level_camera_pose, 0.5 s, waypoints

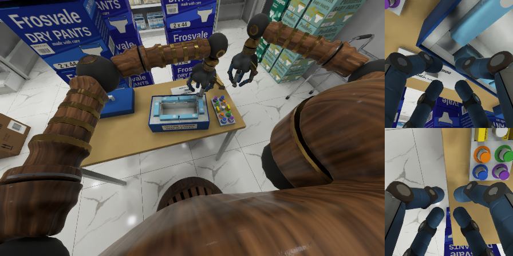R 267 526 619, 1 100 1, -82 0 57, 26, tips 0 -23 179, 23 0 178, 0 23 179, -23 0 179. L 32 533 566, -21 96 20, 1 20 -98, 32, tips 0 26 179, 26 0 178, 0 -26 179, -26 0 179. Base. Camera 677, 0 87 50, 100 0 0
R567632405501600501418500557026t500500500i500500500m500500500r500500500 L508633391479596520501520402032t500500500i500500500m500500500r500500500 B500500500

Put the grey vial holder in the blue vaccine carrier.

R549645378500600500417500555026 L459625393491599508501508400033i499500500m500499500
